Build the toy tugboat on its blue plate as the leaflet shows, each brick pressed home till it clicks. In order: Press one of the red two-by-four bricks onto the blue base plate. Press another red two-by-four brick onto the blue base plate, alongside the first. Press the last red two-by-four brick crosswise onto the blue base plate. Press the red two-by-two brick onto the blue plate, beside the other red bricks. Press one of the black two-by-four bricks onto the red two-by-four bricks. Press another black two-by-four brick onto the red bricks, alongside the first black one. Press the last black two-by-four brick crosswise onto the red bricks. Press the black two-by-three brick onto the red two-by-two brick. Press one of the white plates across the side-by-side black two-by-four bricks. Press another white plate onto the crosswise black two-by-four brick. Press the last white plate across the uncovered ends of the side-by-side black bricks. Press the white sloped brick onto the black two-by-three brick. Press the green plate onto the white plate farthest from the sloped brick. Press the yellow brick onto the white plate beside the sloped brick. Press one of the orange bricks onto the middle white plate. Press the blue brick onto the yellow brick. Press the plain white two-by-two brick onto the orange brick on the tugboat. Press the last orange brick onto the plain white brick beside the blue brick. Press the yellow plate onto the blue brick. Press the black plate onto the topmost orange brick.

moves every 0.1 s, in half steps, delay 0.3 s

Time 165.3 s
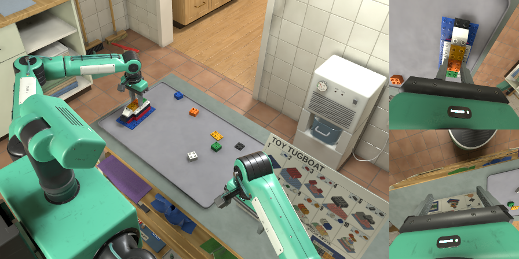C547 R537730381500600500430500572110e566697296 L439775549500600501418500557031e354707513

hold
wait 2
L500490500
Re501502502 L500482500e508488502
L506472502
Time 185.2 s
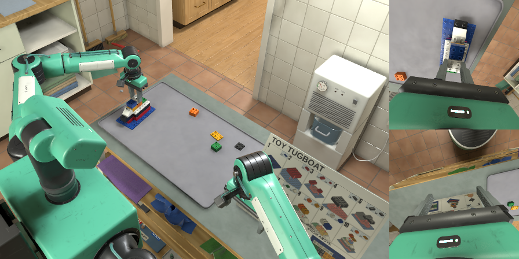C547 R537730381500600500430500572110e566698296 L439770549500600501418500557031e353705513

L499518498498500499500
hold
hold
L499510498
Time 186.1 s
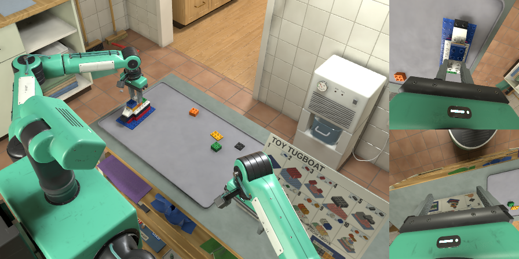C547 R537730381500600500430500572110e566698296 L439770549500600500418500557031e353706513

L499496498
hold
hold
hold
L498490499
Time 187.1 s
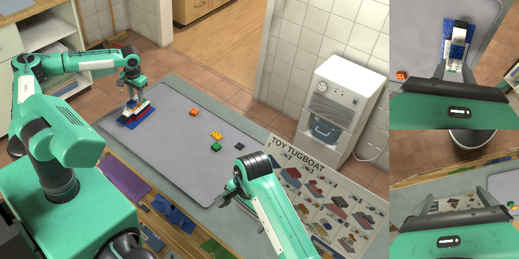C547 R537730381500600500430500572110e566697296 L439768548500600500418500557041e353704513

L578492497500498500500
L592500497500498500500e595496519
L601510497500496500500e602496514
L601518497
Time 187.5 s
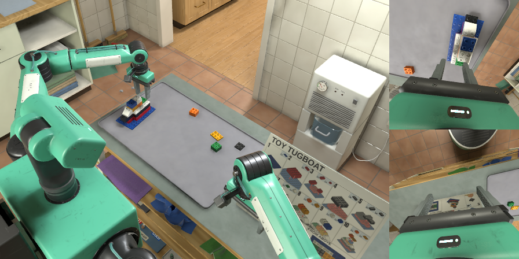C547 R537730381500600500430500572110e566697296 L448763549500600500417500555044e360703515

L601528497500496500500
L601536497
L601540497502496499500
L599542497
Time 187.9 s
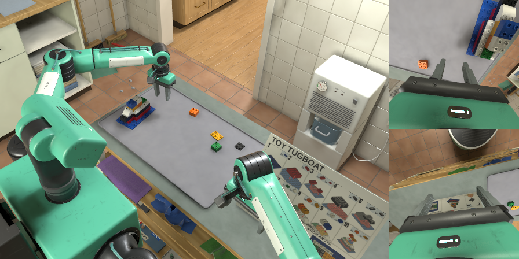C547 R537730381500600500430500572110e566697296 L470767549500600500416500554044e380703518

L586536497501498498500e601518481
L569528499501498498500e583518480
L546516500e559514483
L525512499
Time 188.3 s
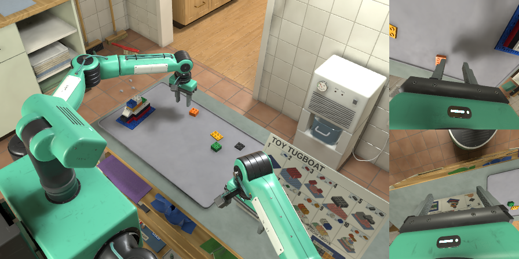C547 R537730381500600500430500572110e566697296 L492776548500600500414500551044e403708517

L511502499
hold
hold
hold
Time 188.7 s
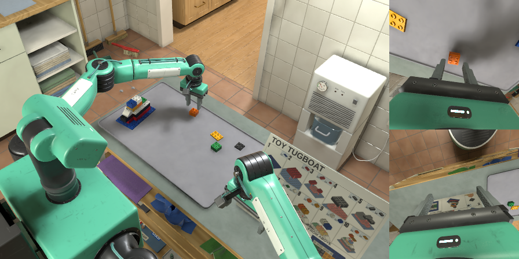C547 R537730381500600500430500572110e566697296 L501779549500600500414500551044e415710513

hold
L498504499
L499514498
L499526498
L499534498
L498530499
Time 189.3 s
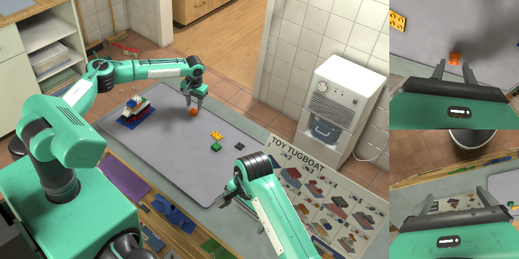C547 R537730381500600500430500572110e566697296 L501780548500600500414500551044e416710513

L498520499
L498508499
hold
hold
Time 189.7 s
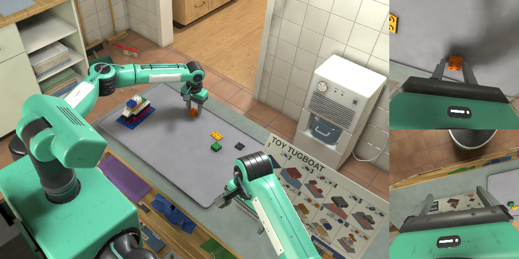C547 R537730381500600500430500572110e566697296 L501787548500600500414500551044e417714513

L496498499500500500475
hold
hold
hold
hold
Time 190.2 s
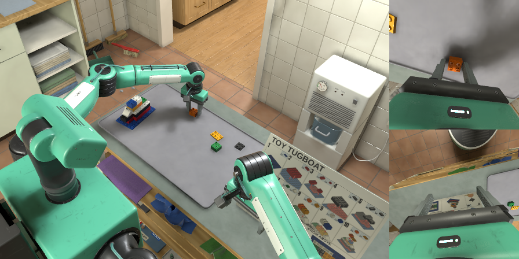C547 R537730381500600500430500572110e566697296 L501788548500600500414500551042e417715513

hold
L492492500
L484486499
L469478500
L454470500
L435456500500502500500
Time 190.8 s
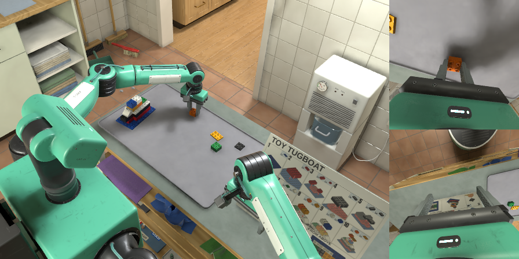C547 R537730381500600500430500572110e566697296 L501788548500600500414500551031e416714513

Re501500502 L423448499e425468516
L415444499500502500500e419468514
L413442498499504502500e417472508
L413444500e418476504
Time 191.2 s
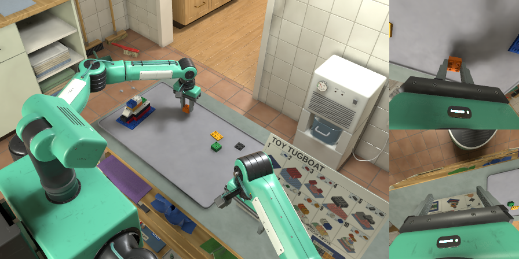C547 R537730381500600500430500572110e566697296 L492781548500600500414500551031e405711516

L413448500498502501500e417480499
L411456500498502499500e418482495
Re501502504 L411464500500504500500
L413476498
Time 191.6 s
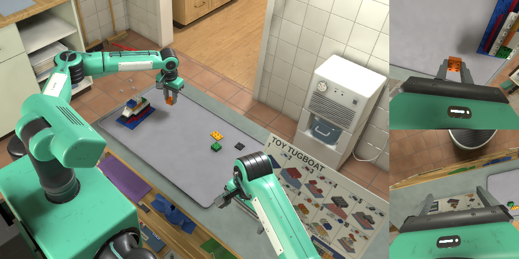C547 R537730381500600500430500572110e566697296 L474770548500600501415500553031e386704518

L417484499499502502500
L423498499498502501500
L437500501
L454504500500502500500
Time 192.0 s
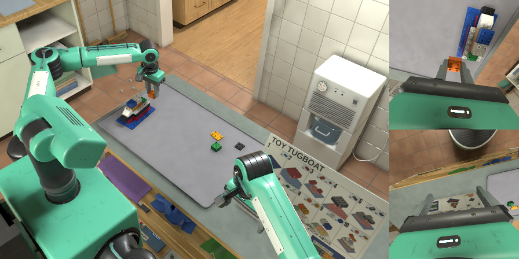C547 R537730381501600500430500572110e566697296 L455762548501600501416500555031e367700516

L468506497
L482506499
L492504500
hold
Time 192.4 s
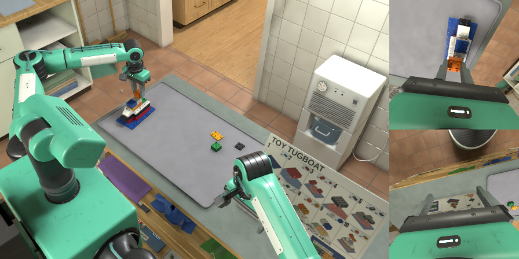C547 R537730381500600500430500572110e566697296 L441762549500600500417500556031e355702514

hold
hold
hold
hold
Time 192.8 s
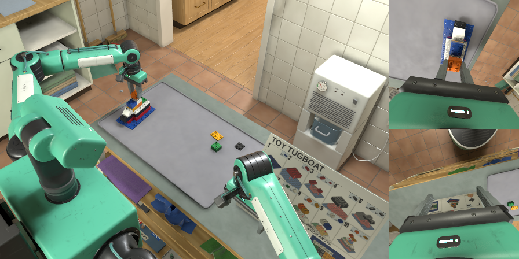C547 R537730381500600500430500572110e566697296 L439763549500600500417500556031e353702513

hold
L499500498
L499504498
L499504498
L499502498
L499502498
L499502498
L499508498
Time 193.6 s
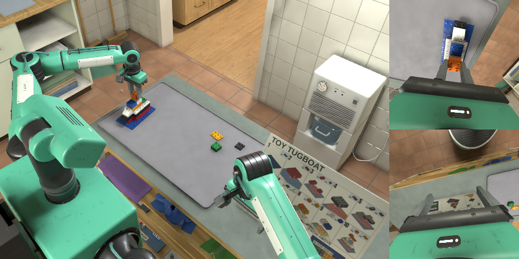C547 R537730381500600500430500572110e566697296 L439764549500600500417500556031e353703513

L499514498
L499518498
L499518498
hold
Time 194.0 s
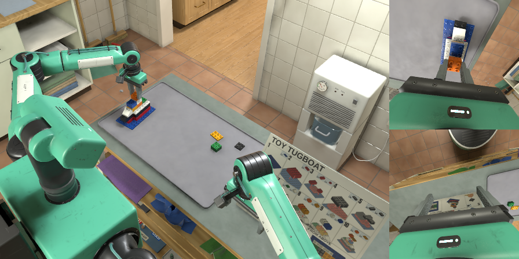C547 R537730381500600500430500572110e566697296 L439765549500600500417500556031e353703513

hold
L499510498
L499504498
L499500498
L499498498500500500510
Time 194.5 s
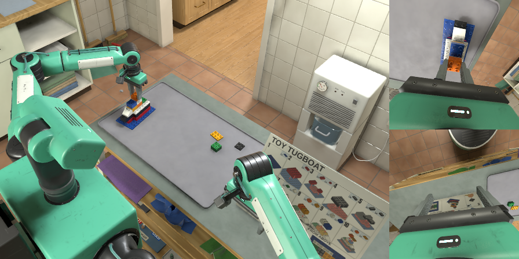C547 R537730380500600500430500572110e566697296 L439766549500600500417500556031e353703513

L499496498
hold
hold
hold
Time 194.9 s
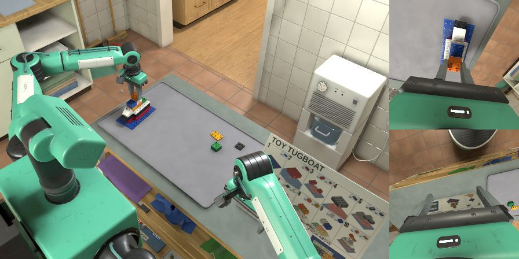C547 R537730381500600500430500572110e566697296 L439766549500600500417500556040e353703513

hold
L499490498
L503480497
L517468490500492500500
L538464484500484500503
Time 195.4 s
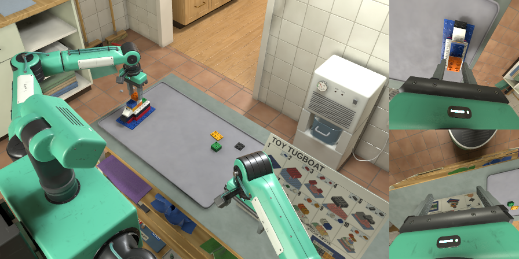C547 R537730381500600500430500572110e566697296 L439765548500600500417500556041e353703513

L561472474500474500500
L580486467500464500500
L588496462500462500500
L589500463500462500500e584488513
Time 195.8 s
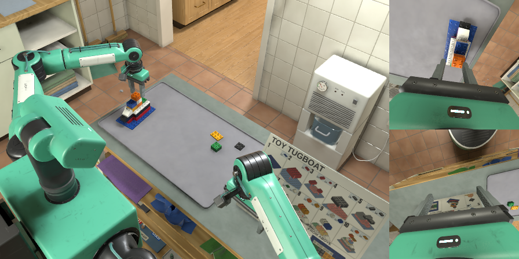C547 R536730381501600500430500572110e566697296 L443760547500600500414500551044e356702514

L588502462500460500500
L588504461500460500500
L588514462500462500500
L588520462501462498500
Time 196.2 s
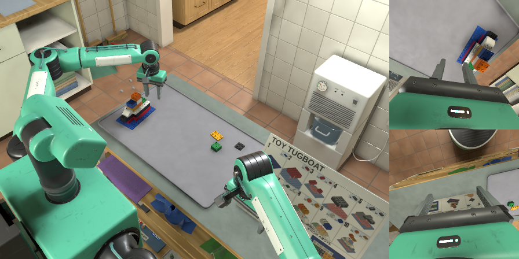C547 R537730381500600500430500572110e566697296 L461759540500600500404500526044e371700517

L588528462501462498500
L588536462501462498500e590514492
L588544462500462500500e591512486
L588546462500460500500
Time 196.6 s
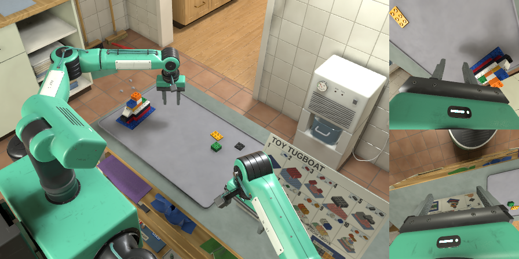C547 R537730381500600500430500572110e566697296 L480761532500600500400500497044e389701518

L587544464502460499500
L587538464502462499500
L585532464501462498500
L583524463501464498500
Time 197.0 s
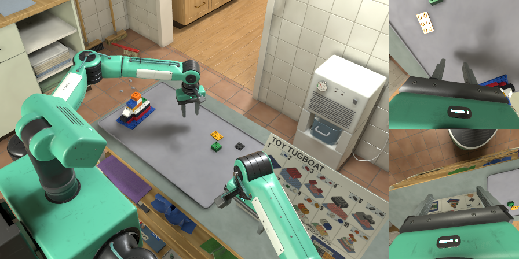C547 R537730381500600500430500572110e566697296 L500771524499600499405499469044e408704515

L568514472501470498500e574514465
L548506478500478500500e554502470
L522502490e532502482
L505500497501496498500
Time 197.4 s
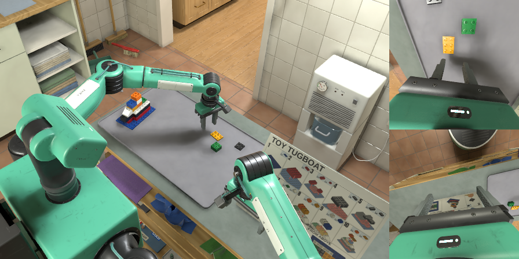C547 R537730381500600500430500572110e566697296 L519778517500600500418500443044e427709509

hold
hold
hold
hold
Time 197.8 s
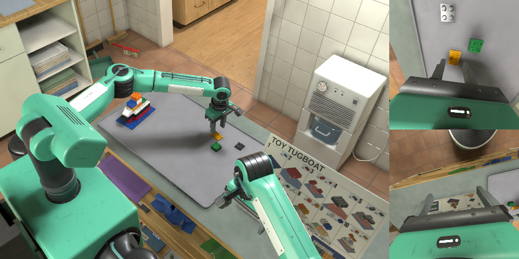C547 R537730380500600500430500572110e566697296 L526780514500600500424500435044e434709505

hold
L496498501
hold
L496498501
hold
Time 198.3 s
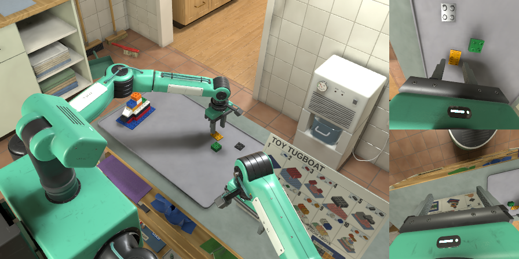C547 R537730380500600500430500572110e566697296 L526780514500600500424500435044e434709505

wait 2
L496502499
L497510497
L497520497
L498528499
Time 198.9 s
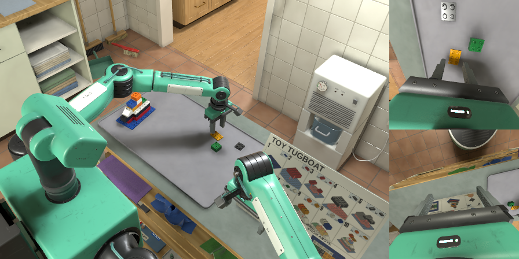C547 R537730381500600500430500572110e566697296 L526780515500600500424500435044e434709505

L498532499
L498532499
L498524499
L498514499
